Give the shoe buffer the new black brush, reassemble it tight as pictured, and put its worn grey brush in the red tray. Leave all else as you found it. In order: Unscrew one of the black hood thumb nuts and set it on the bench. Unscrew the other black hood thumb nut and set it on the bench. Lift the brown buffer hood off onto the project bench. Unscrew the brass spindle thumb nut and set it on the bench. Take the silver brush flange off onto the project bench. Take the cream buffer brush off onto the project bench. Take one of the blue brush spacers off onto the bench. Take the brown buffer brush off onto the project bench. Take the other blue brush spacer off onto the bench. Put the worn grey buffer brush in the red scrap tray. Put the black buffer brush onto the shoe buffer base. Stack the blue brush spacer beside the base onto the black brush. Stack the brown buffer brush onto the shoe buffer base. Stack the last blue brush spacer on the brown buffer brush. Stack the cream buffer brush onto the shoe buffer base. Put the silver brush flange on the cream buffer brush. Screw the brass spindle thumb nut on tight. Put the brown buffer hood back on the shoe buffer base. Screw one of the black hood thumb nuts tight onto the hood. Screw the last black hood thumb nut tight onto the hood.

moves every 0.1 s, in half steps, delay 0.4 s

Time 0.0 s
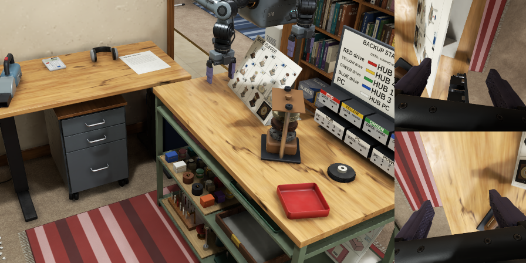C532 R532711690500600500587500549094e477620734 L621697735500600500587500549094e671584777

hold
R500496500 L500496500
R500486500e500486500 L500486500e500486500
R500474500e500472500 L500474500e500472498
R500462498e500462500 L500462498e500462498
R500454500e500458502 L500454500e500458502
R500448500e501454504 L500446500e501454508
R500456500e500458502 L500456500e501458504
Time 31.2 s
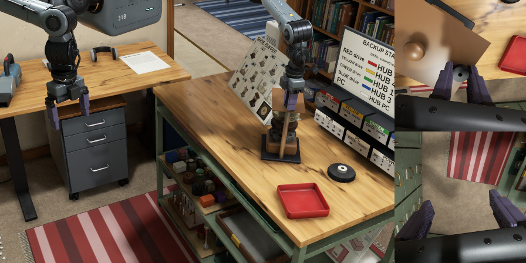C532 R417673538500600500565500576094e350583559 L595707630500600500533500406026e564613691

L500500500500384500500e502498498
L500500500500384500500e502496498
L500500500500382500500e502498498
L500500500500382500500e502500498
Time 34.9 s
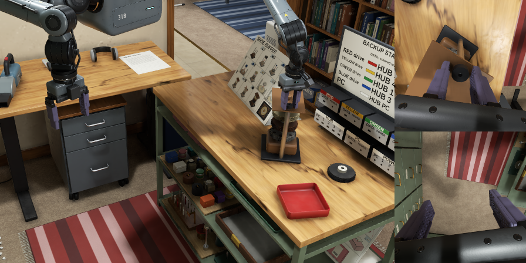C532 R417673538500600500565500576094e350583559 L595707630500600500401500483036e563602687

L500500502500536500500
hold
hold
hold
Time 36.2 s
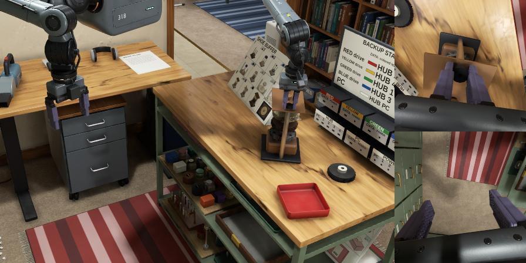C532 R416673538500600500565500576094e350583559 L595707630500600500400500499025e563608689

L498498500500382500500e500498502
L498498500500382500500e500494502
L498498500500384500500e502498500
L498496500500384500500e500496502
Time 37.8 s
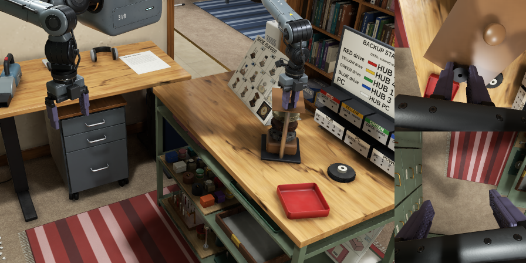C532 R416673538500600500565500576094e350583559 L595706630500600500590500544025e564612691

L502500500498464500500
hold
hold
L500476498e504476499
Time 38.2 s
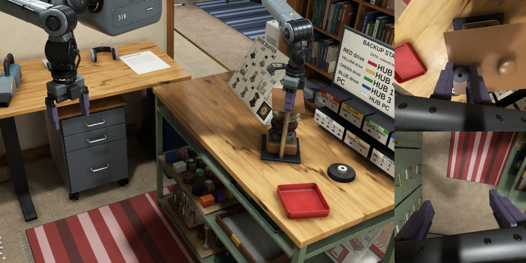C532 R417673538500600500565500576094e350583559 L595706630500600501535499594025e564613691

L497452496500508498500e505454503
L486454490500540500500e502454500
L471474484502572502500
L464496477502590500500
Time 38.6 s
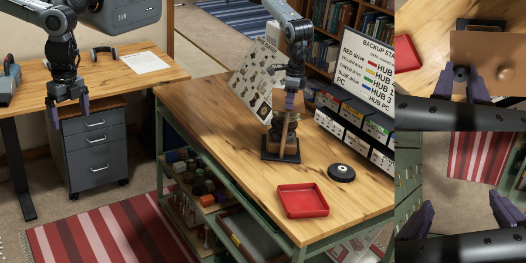C532 R416673538500600500565500576094e350583559 L595706630499600500526500597025e564614692

L464512473500596500500
L462522473500596500500e493488479
L464526475500596500500e493494477
L464530475500596500500
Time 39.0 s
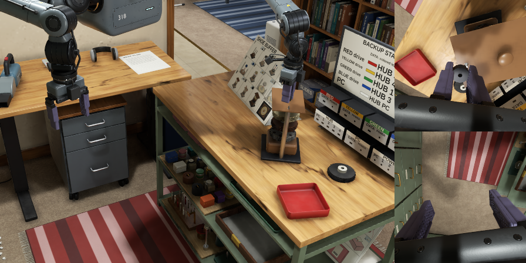C532 R416673538500600500565500576094e350583559 L591697627500600500560500580025e564605691

L464538473500596500500
L462546473500598500500
L464554475500598500500
L464562475500596500500
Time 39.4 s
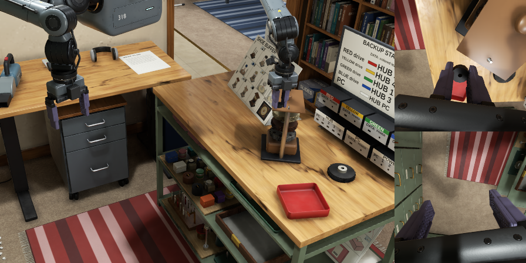C532 R417673538500600500565500576094e350583559 L583702621500600500598500519025e562604686

L464568475498596500500e485538466
L464578473498596500500e481556466
L464590475500596500500e472570464
L467606479500584500500e464580461
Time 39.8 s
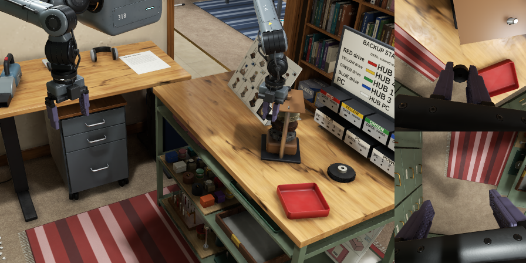C532 R417673538500600500565500576094e350583559 L575713615500600501585500447025e559606679

L473616482498570500500e456590464
L482620485498554498500e444602466
L486618490500538498500
L491600497500522498500
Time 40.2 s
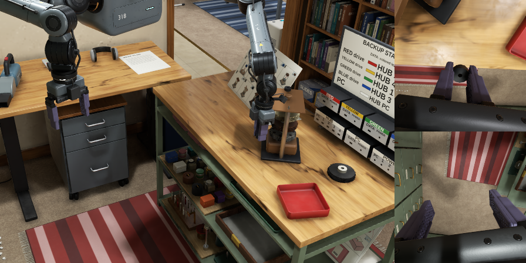C532 R417673538500600500565500576094e350583559 L567732610500600501528501404025e554618670

L498576498500510498500
L504550499
L499530496498500500525
L502512498
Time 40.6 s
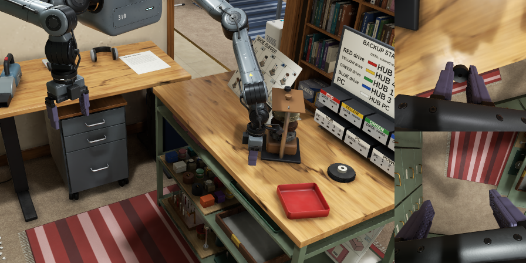C532 R416673538500600500565500576094e350583559 L563758607499600501492501400025e541639661

L504504499
L502502500
hold
hold
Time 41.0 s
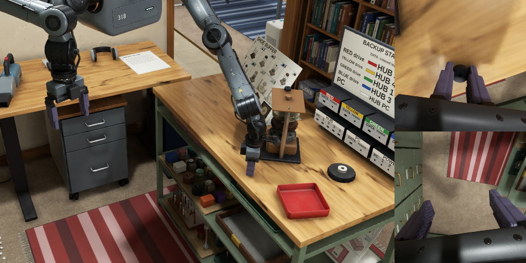C532 R416673538500600500565500576094e350583559 L563768607499600500489500401025e525653656

hold
hold
L501476504500502500500e548468509
L503448504500504500500e588436523
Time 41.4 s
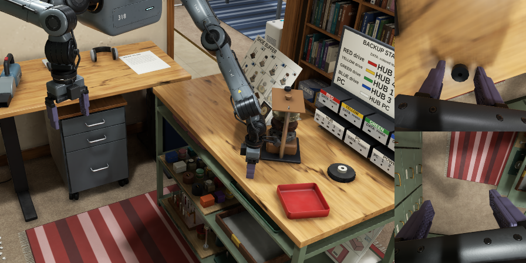C532 R417673538500600500565500576094e350583559 L563768607500600500489500401050e524654656

L510414501500520500500e601416538
L505394507500536500500e597406542
L508380513500554500500e582396548
L511372519500570500500e567390543
L513372522500576502500e551386541
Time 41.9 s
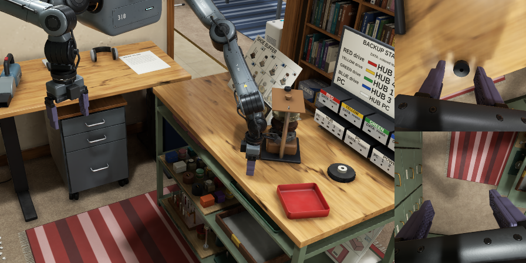C532 R417673538500600500565500576094e350583559 L563763607500600500488500401050e534647659

L514372526502578502500
L519376534502580502500
L527382545502582502500e527412559
L543406568502582502500e527432575
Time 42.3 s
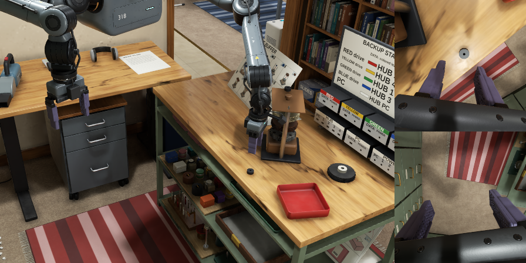C532 R417673538500600500565500576094e350583559 L565737609501600499451500413050e552625669

L556434589502582502500e528452591
L562456604500580502500e527476601
L567466609500578500500e524494610
L569470609500578500500e515494599
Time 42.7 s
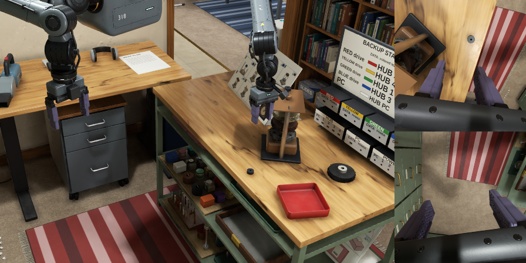C532 R417673538500600500565500576094e350583559 L569710617501600500410500456050e560602680

L567472607502578500500e506492596
L566480605502576500500e501494587
L561490600500572502500
L545514572500552502500
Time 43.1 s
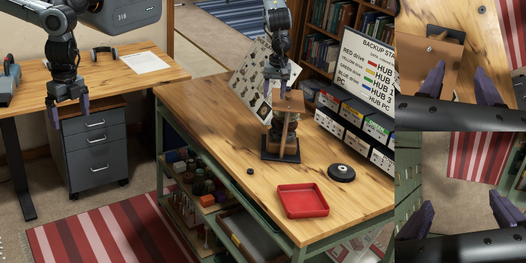C532 R417673538500600500565500576094e350583559 L582698638500600499401500516050e565595703

L524538537502526500500e503528518
L506536513502510500500e505532503
hold
L502500498500500498500
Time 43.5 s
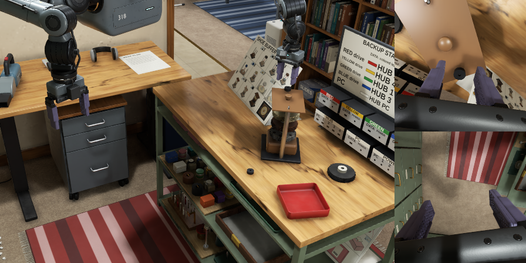C532 R417673538500600500565500576094e350583559 L597694662500600500426500567050e566594722

hold
hold
L502514500
L502534500
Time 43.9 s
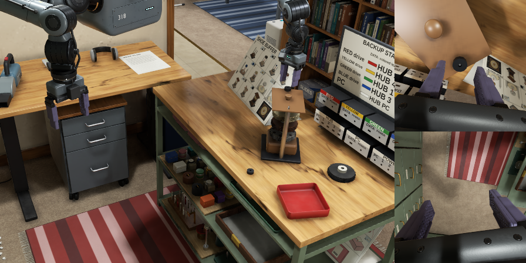C532 R416673538500600500565500576094e350583559 L600700667499600500435499576050e566598724

L498538500
L498530500
L502516500
hold
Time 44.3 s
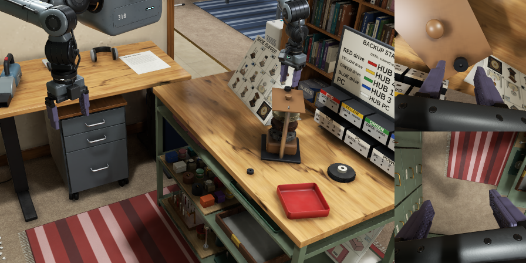C532 R417673538500600500565500576094e350583559 L600701667500600500435500576050e566599724

L500500500
L500500500500500500460
L500500500500500500460
L500502500500500500460
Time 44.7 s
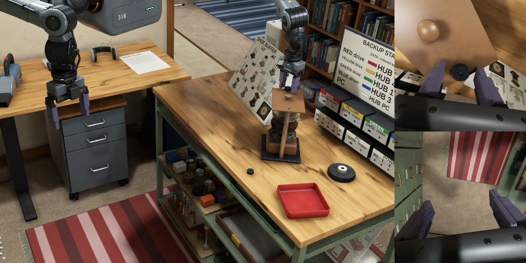C532 R417673538500600500565500576094e350583559 L600707667500600500435500576050e567602722

hold
hold
L500500500500500500460
hold
hold
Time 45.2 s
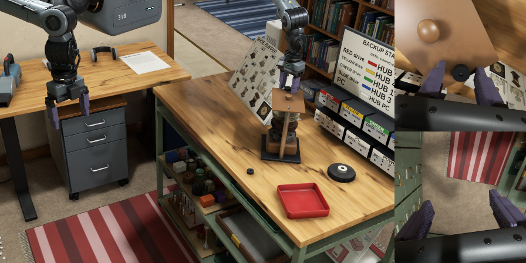C532 R417673538500600500565500576094e350583559 L600708667500600500435500576048e567602722

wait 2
L502498498500450500500
L502498498500400500500
L502498498500384500500
L502498498500382500500
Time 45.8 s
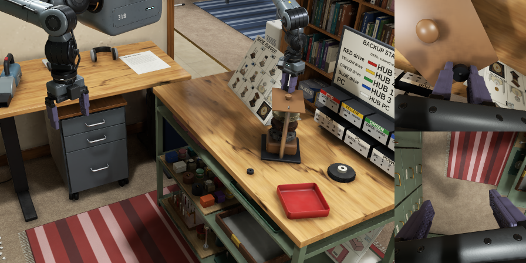C532 R416673538500600500565500576094e350583559 L600708667500600500435500576027e567602722

L502498498500382500500e501514506
L502498498500382498500
L502498498500382500500
L502498498500382500500
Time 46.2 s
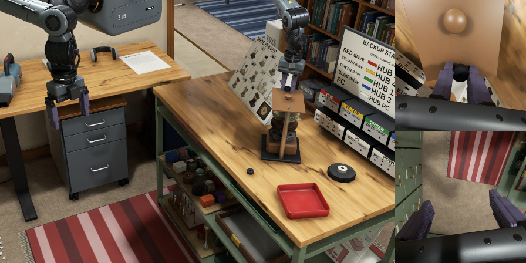C532 R416673538500600500565500576094e350583559 L599708667500600500404500527027e567605724

L504498497500382500500
L504498497500382500500e498508502
L504498499500382498500
L504498499500380500500
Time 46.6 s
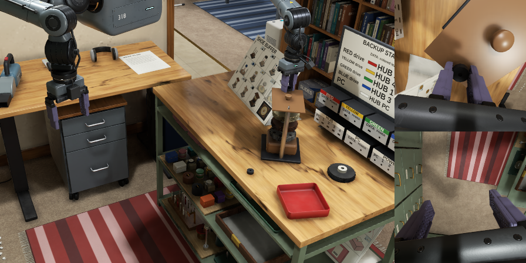C532 R416673538500600500565500576094e350583559 L599708667500600500419500441027e567609725

L504498499500380500500e502506500
L504498499502382500500
L504498499502382500500e499500496
L504498499502382500500e501494494
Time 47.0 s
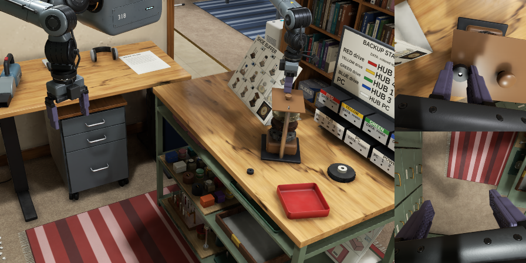C532 R416673538500600500565500576094e350583559 L599708667500600500495500400027e566612726

L502498500502382500500
L502498500500382500500e502498498
L502498500500382500500
L502498500500382500500e500502500
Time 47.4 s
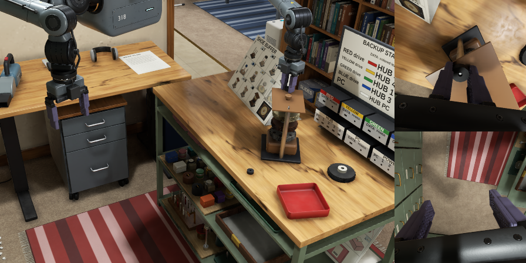C532 R416673538500600500565500576094e350583559 L599708667500600500575500434027e566613727

L502498500500382500500e502494498
L502498500500382500500
L502498500500382500500
L502498500500386500510e500510500
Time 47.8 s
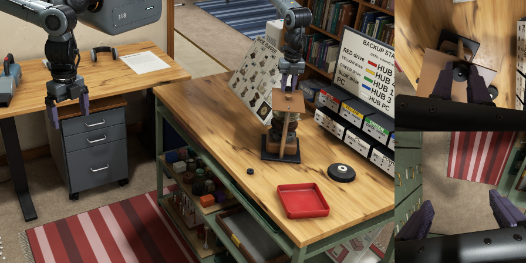C532 R416673538500600500565500576094e350583559 L599708667500600500598500518027e566613726

L502498500500408500509
L502498500500434500500
L500500500500464500500
hold
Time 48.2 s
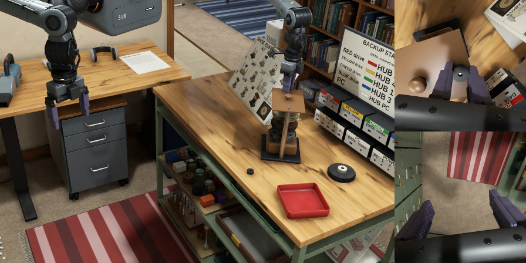C532 R416673538500600500565500576094e350583559 L600708667500600500547500588027e566614727

hold
hold
L500500500
hold
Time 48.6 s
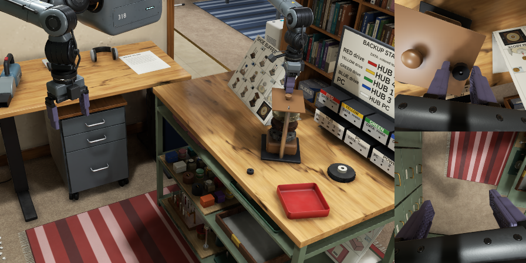C532 R417673538500600500565500576094e350583559 L600707667500600500497500600036e566616727

hold
L500500500500550500500
L500500500500600500500e503484495
L500500500500614500500e505470491
L500498500500616500500
L500498500500618500500e501476494
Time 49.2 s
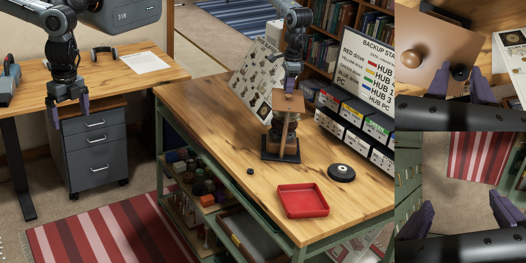C532 R417673538500600500565500576094e350583559 L600707667500600500502500600036e566616727

L500502500500618500500
L500500500500618500500
L500500500500618500500
L500500500500616500500
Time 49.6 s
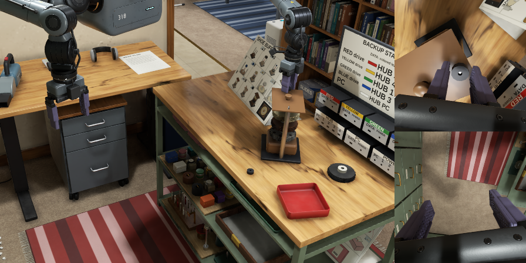C532 R417673538500600500565500576094e350583559 L600707667500600500578500563036e566611726

L500500500500616500500
L500500500500618500500
L500498500500618500500e501478494
L500500500500618498500
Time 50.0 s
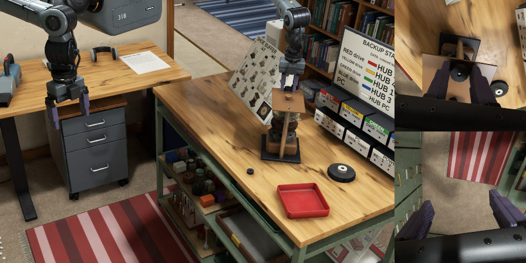C532 R417673538500600500565500576094e350583559 L600707667500600500598500478036e567608725

L500500500500618498500
L498500500500616500500e500498498
L500498500500616500500
L500500502500618500500e498504502
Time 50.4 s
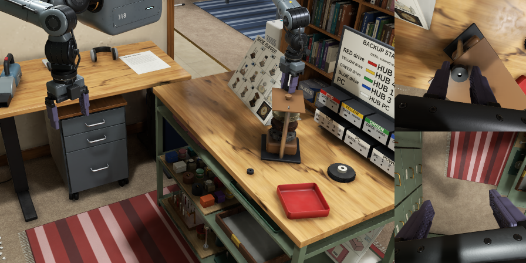C532 R417673538500600500565500576094e350583559 L600707667500600500544500410036e567604723

Re501498504 L500500500500618500500
L500500502500616500500e500504500
L501498496498616500500
L498504502500618500500e500506500
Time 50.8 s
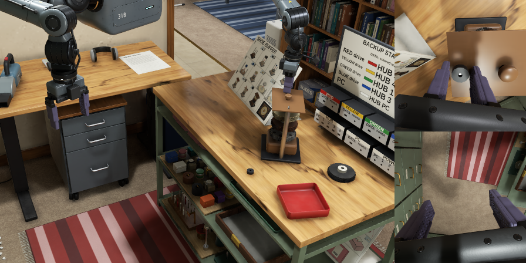C532 R417673538500600500565500576094e350582559 L600707667500600500457500410036e567602723

L500498500500618500500e500502500
L502500500500616500500e500504500
L500500500500614500464
L500500500500594500500
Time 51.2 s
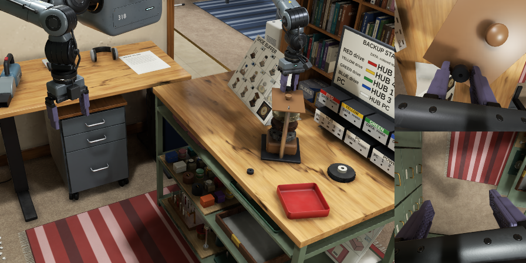C532 R417673538500600500565500576094e350582559 L600708667500600500403500477036e567603723

L500500500500566500500
L500500500500534500500
L500500500500512500500
hold
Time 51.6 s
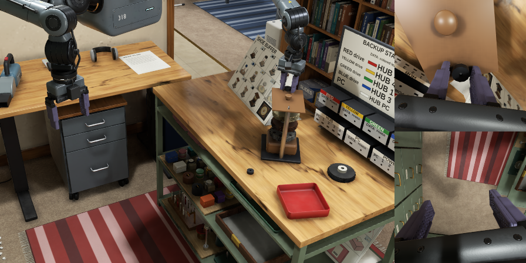C532 R417673538500600500565500576094e350582560 L600707667500600500419500559036e567602723

hold
hold
hold
L502500498500450500500
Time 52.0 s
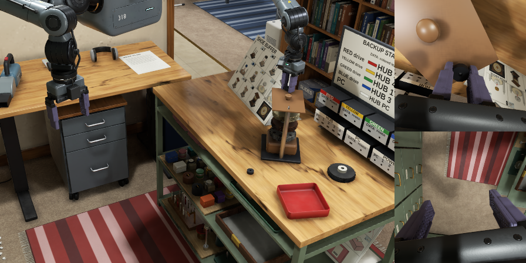C532 R417673538500600500565500576094e350582560 L600708667500600500435500576027e567601722

L502498498500400500500
L502498498500382500500
L502500498500382500500
L502498498500380500500
L502498498500380500500e501510504
L502498498500380500500
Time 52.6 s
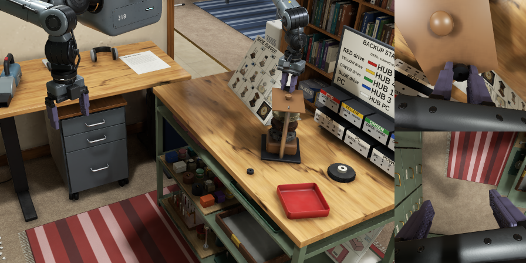C532 R416673538500600500565500576094e350582560 L600707667500600500412500547027e567603723

L504498497500382500500
L504498497500382500500
L504498497500380500500
L504498497500380498500
